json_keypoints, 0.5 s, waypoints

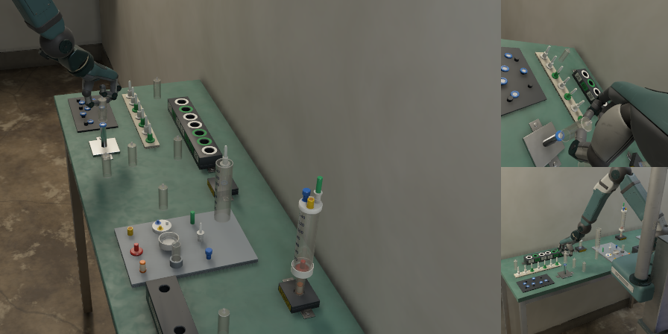R 502 281 130, 0 0 -100, 86 51 0, 8, tips 18 31 106, 18 62 108, 6 45 63. Base. Camera 497 -1267 980, 21 81 -56, 98 -21 6
{"arm": {"points": [501.8, 281.7, 249.6, 490.0, 274.2, 129.6, 513.7, 288.3, 129.5], "thumb": [18.0, 30.8, 106.4], "index": [17.7, 62.0, 108.4], "middle": [6.4, 44.8, 62.8]}, "base": [0.0, 0.0, 0.000]}

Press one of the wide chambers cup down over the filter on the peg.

{"arm": {"points": [499.0, 284.6, 246.1, 491.3, 279.8, 126.1, 508.4, 290.1, 126.2], "thumb": [17.6, 32.8, 105.3], "index": [18.9, 55.9, 105.4], "middle": [6.4, 44.3, 65.4]}}
